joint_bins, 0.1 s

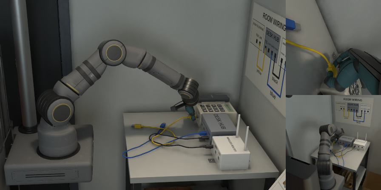R joints -27 45 -22 82 -108 -50 49, 580 211 29, 36 3 -93, -2 100 2, 5, tips 16 26 91, 16 49 92, 6 38 52. Torso joints 517. Base. Camera 220 -1265 767, 9 92 -39, 100 -9 2

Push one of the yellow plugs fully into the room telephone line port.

128 128 128 127 128 128 128 0 128 130 127 128 127 127 128 128 128 128 128 128 128
